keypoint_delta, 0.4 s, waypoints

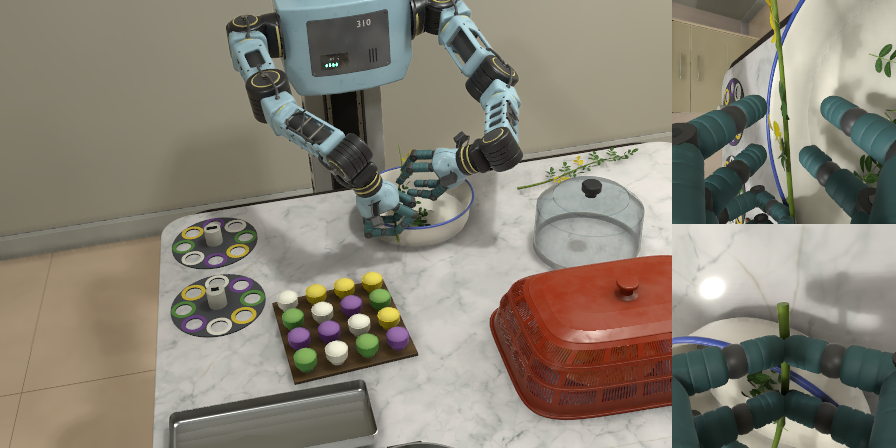R 42 971 1374, 38 91 17, -92 38 4, 0, tips 19 -6 109, 19 6 109, -19 6 109, -19 -6 109. L 76 918 1478, -80 48 37, 53 84 6, 31, tips 18 30 131, 19 -18 131, -19 -19 132, -19 18 131. Base. Camera 1786, -5 57 82, 100 9 0

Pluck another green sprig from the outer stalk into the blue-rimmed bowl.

R500501501505498499496501500t500506496i500488490m500490493r500510493 L499501500498496500504505501t500500500i500505500m500507500r500491499 B500500500
